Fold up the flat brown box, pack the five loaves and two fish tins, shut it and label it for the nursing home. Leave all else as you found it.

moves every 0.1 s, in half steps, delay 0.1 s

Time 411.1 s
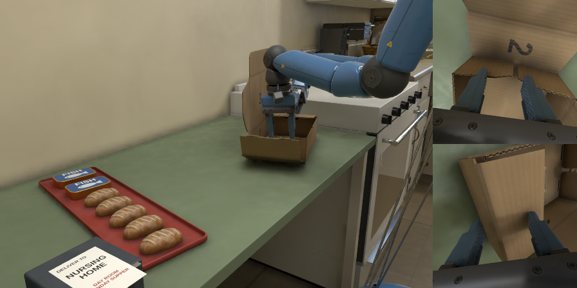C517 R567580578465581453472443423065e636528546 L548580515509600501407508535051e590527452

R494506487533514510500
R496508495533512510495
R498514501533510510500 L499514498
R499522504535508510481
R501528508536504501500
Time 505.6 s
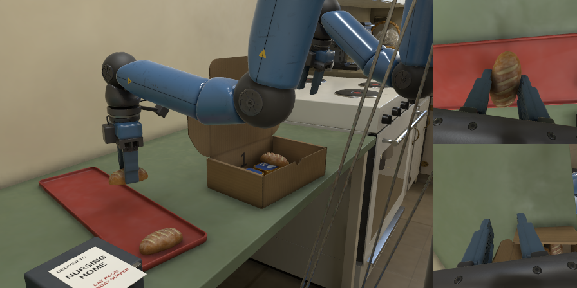C517 R569548535487597521569524432036e613529462 L456578438498600500538501407039e526529393

L592480466500534500500
L592484480498536501500
L592486497499536503500
L590490519501536502500
L590494536500534500500
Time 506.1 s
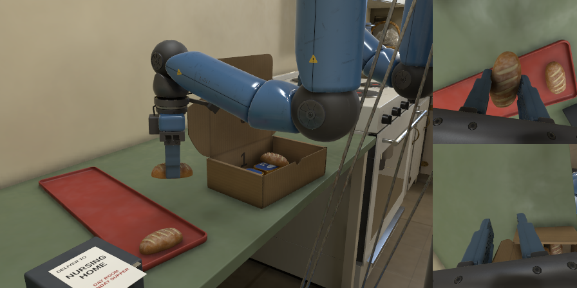C517 R569548535487597521569524432036e613529462 L479573433496600501508501400039e541529382

L587496547500534500500
L583498555500536500500
L579500563500536500500
L575500570500534500500
L571500576500534500500
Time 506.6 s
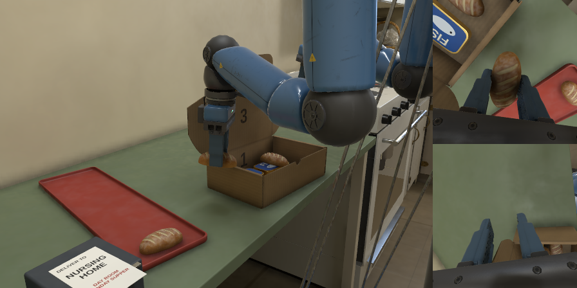C517 R569548535487597521569524432036e613529462 L505572448495600502471500404039e540529377

L568500581502534499500
L566500581502536499500
L566500580500536500500
L563502578500534500500
L558508576500530500500
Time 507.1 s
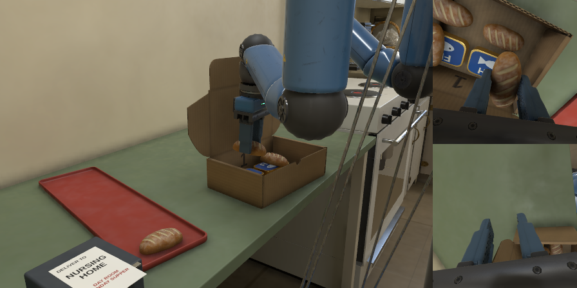C517 R569548535487597521569524432036e613529462 L523572469494600504441500419039e535529391

L537528562502522499500
L513548546502514499500
L497556528
L489556516
L492552507
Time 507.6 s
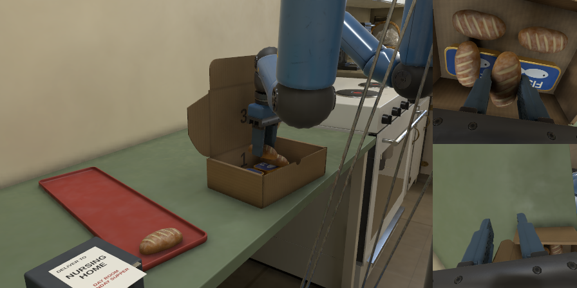C517 R569548535487597521569524432036e613529462 L529581482495600504430499429039e535529400

L496542501
L500522500
L500506500
L500500500
hold
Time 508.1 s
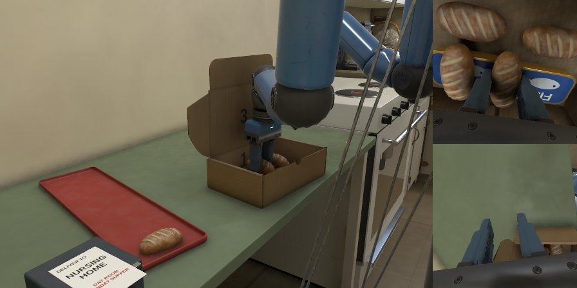C517 R569548535487597521569524432036e613529462 L528590483495600505430500429039e535528400

L500498500500500500510
hold
L500500500
hold
L500494500
L502470499
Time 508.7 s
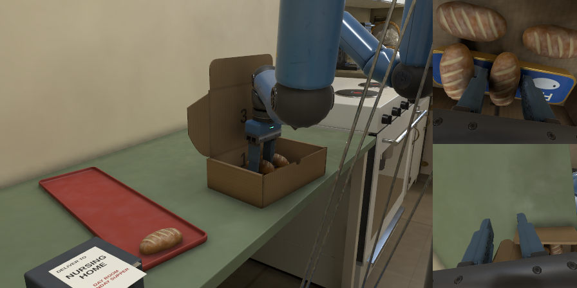C517 R569548535487597521569524432036e613529462 L528590483495600505430500429049e535528400

L503444497
L508428487500496500500
L512426473500490500503
L496448455499482498500
L473474442499474498500
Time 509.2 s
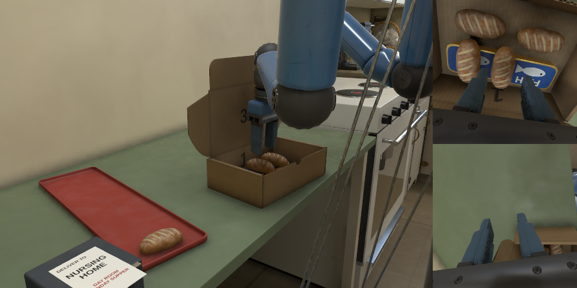C517 R569548535487597521569524432036e613529462 L530574479495600505434501425049e535529396

L457490432497468499500
L449498428497466499500
L445502429499464498500
L445500429499464498500
L447500429499466498500
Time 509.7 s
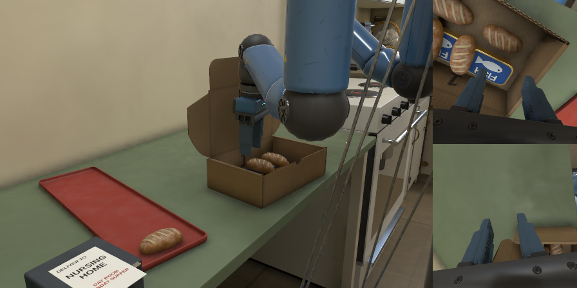C517 R569548535487597521569524432036e613529462 L517572460496600503461501408052e537529380

L448500431500466500500
L448502431500466500500
L448506431499466498500
L445510429497464499500
L446512431498464501500
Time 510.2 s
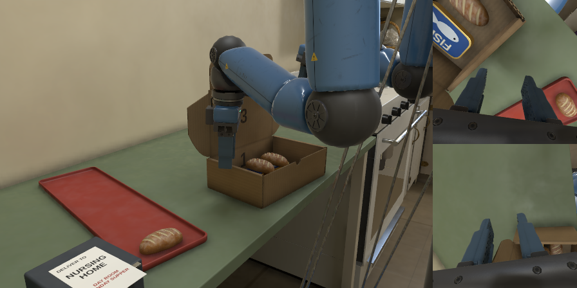C517 R569548535487597521569524432036e613529462 L502573440497600502493502400052e546528372

L446516431500466500500
L448520431499466498500
L448520431497466499500
L446520431498466501500
L446522431498466501500
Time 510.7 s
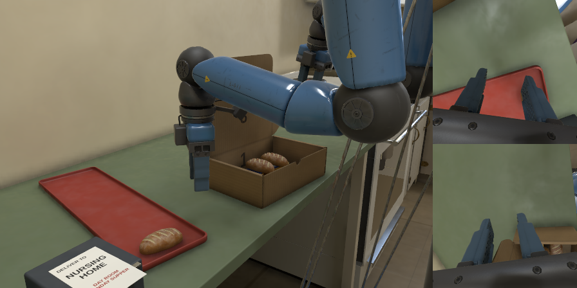C517 R569548535487597521569524432036e613529462 L488577421499600501527501404052e554527375

L447522433497464499500
L447522433499464498500
L450520436500468500500
L468512460498482501500
L487504487498494501500
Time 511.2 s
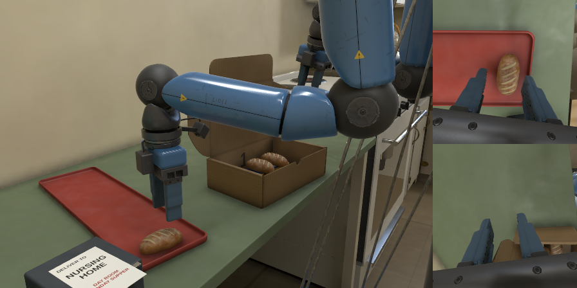C517 R569548535487597521569524432036e613529462 L475583404500600501554501416052e552528382

hold
hold
hold
hold
hold
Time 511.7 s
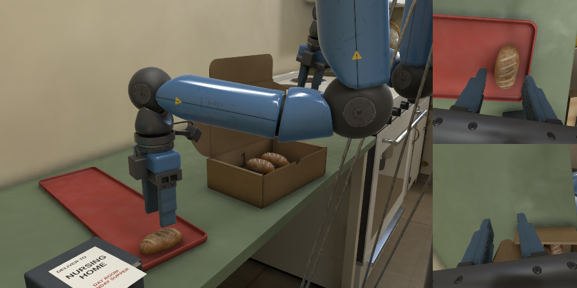C517 R569548535487597521569524432036e613529462 L473583403500600500556500417052e551528383

L498500501
hold
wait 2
L499530498500496500500
L499558496500492500500
L501558496500494500500
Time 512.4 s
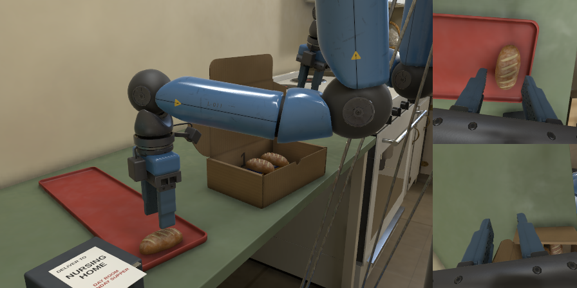C517 R569548535487597521569524432036e613529462 L473588402500600500558500419052e551528383

L499544498
L500522500
hold
hold
L500500500500500500497
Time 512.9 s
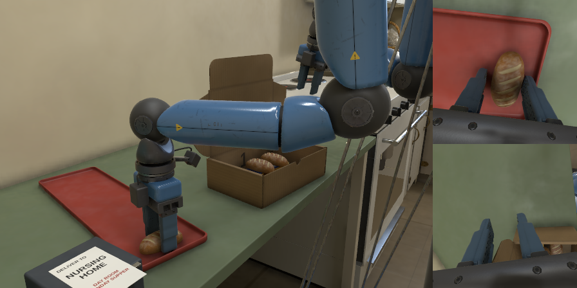C517 R569548535487597521569524432036e613529462 L473596402500600500559500420052e550528383

hold
hold
hold
L500498500500500500497
hold
L500500500500500500497
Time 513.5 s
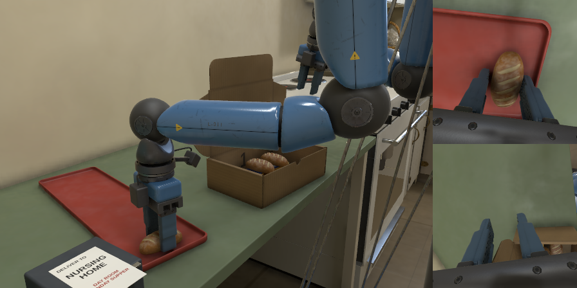C517 R569548535487597521569524432036e613529462 L473596402500600500559500420046e550528383

hold
L500500500500500500497
hold
L500500500500500500497
hold
hold
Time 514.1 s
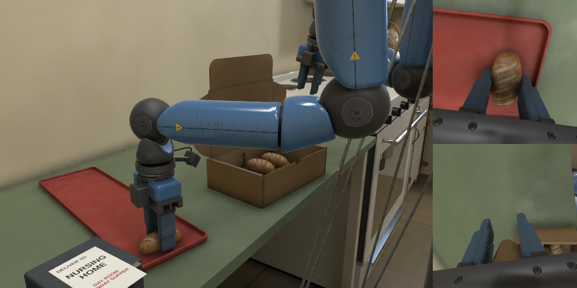C517 R569548535487597521569524432036e613529462 L473596402500600500559500420039e550528383

hold
L503464501
L506432506500504500500
L516438522501514502500
L528458539501524502500
L537472549500532500500
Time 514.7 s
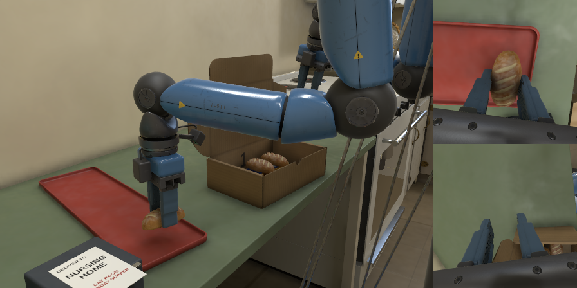C517 R569548535487597521569524432036e613529462 L476583407499600500551501414039e553528381

L541478554500534500500
L542480558501536502500
L542482558501536502500
L542482558501536502500
L542480558500538500500
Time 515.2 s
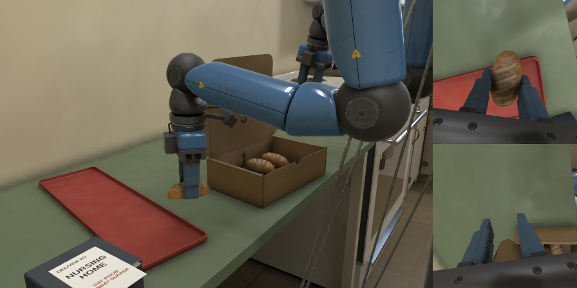C517 R569548535487597521569524432036e613529462 L488578423497600500519501402039e552527374

L541480560502538499500
L541482560503536501500
L541484560501536502500
L543486560501536502500
L543490560500536500500
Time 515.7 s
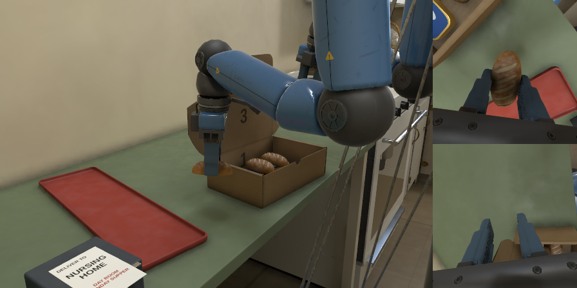C517 R569548535487597521569524432036e613529462 L500573439495600501484501401039e545528372

L541492560500536500500
L543496560502536499500
L543498560503536501500
L543500562501536502500
L543500560500536500500
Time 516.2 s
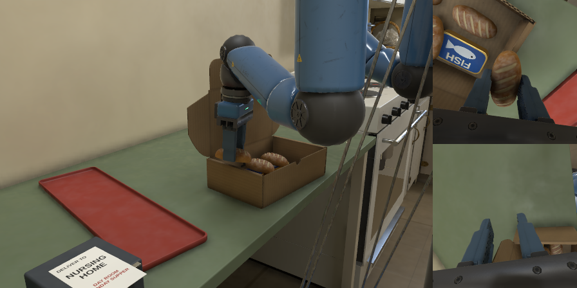C517 R569548535487597521569524432036e613529462 L510572454495600503454500411039e539529377

L540500558500536500500
L536506558501534502500
L520526548501524502500
L504546537502514499500
L493556525
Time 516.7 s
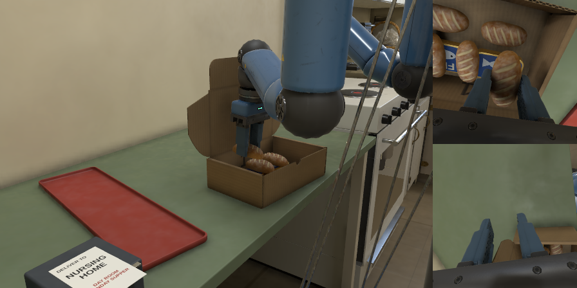C517 R569548535487597521569524432036e613529462 L519578470495600504430499429039e535529389

L488556514
L491552505
L498542501
L500524500
hold
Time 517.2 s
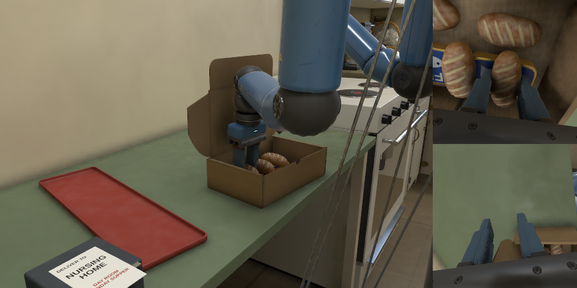C517 R569548535487597521569524432036e613529462 L517590472495600505429500429039e535529391

hold
L500500500500500500510
hold
hold
hold
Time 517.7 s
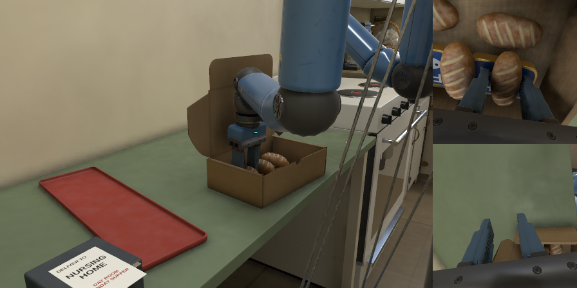C517 R569548535487597521569524432036e613529462 L517591472495600505429500429049e535529391

L500494500
L502466499
L505438496
L514418485
L522416476
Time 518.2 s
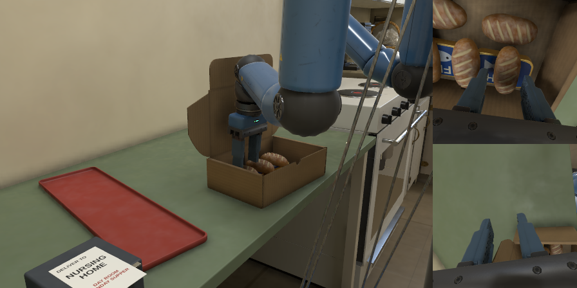C517 R569548535487597521569524432036e613529462 L519578471495600505429500429049e535529390

L517446482
hold
hold
hold
hold
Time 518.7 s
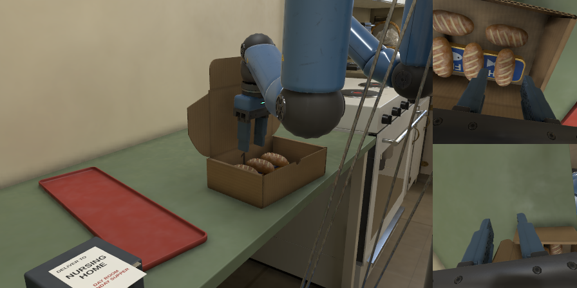C517 R569548535487597521569524432036e613529462 L521572469495600505429500429049e535529388

R498500501 L498498501
R496500501 L496498501 B498499500
R494498502 L494500502 B496499500
R492498502 L492500502 B495499499
R489500504 L490498503 B495498498
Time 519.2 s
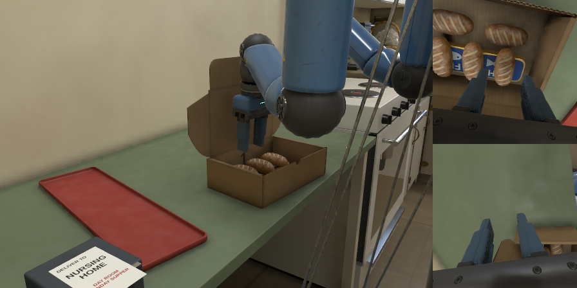C517 R569548535487597521569524432036e613529463 L520572469495600505429500429049e536529389

R485500505 L487498504 B494497498
R482500508 L484500507 B492497499
R480500509500498500500 L482500508 B491497499
R480498509 L481500506500498500500 B490497498
R478498509 L479500507 B489497497
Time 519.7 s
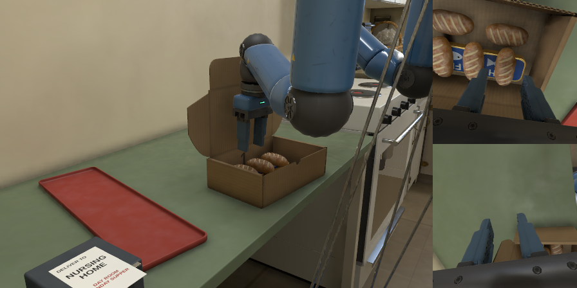C517 R568548535487597521569524432036e615529464 L520572469495600505429500429049e540529390

R475498508 L477498507 B488497497
R473498509 L475498508 B488496497
R470500512500498500500 L473500509 B487495497
R471500514 L472500511500498500500 B487495497
R469500514 L472498511 B486495497
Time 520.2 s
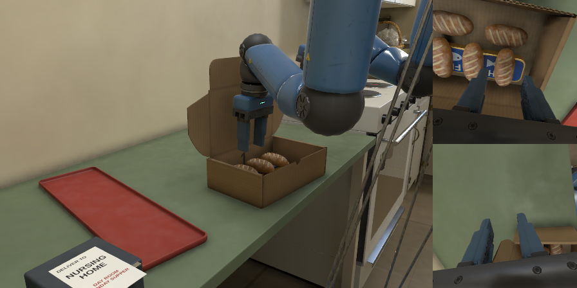C517 R569548535488597521569524432036e618529465 L521572469495600505429500430049e544529390

R468500512501498502500 L470498512 B485495497
R466498511 L470500510501498502500 B485495497
R466498511500498500500 L470498510 B485495497
R466498513 L470500510 B484495497
R466500513 L468500512 B484495497
